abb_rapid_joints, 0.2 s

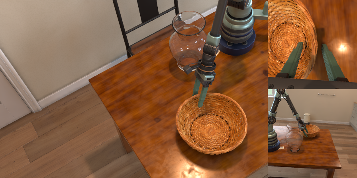R joints 16 18 136 -1 -136, 387 -109 65, 44 -12 -89, -79 -53 -31, 46. Camera 1135 -10 1306, -50 -25 -83, -25 96 -13
MoveAbsJ [15.7,17.9,135.9,-0.8,-136.2], vmax, fine, tool0;
g_MoveTo 46.1;

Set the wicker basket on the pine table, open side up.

MoveAbsJ [15.7,16.5,136.7,-0.2,-136.1], vmax, fine, tool0;
g_MoveTo 56.1;
